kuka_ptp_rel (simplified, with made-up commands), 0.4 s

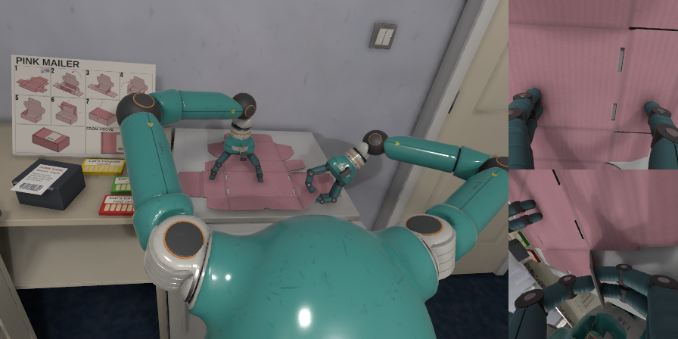R joints 109 92 -75 118 -42 55 -37, 438 -129 33, -10 72 -69, -32 -68 -66, 1, tips 0 -6 127, 12 10 128, -12 14 130. L joints 139 52 -98 89 -68 80 152, 551 72 16, 1 0 -100, 1 100 0, 126, tips 0 75 145, 12 -74 146, -12 -74 147. Torso joints 321. Base. Camera -311 214 627, 81 -18 -55, -15 -98 11

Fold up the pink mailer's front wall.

R: PTP_REL {A1 0.56, A2 0.13, A3 -5.14, A4 -4.55, A5 10.70, A6 -1.20, A7 11.92}
R: GRIP(0.0)
R: SET_thumb({thumb_x 0.0, thumb_y 0.7, thumb_z -1.2})
R: SET_middle({middle_x 0.0, middle_y -2.1, middle_z -0.7})
L: PTP_REL {A1 0.18, A2 0.10, A3 0.07, A4 -0.02, A5 0.07, A6 0.16, A7 -0.05}
L: GRIP(116.8)
SET_torso({t1 -1.6})
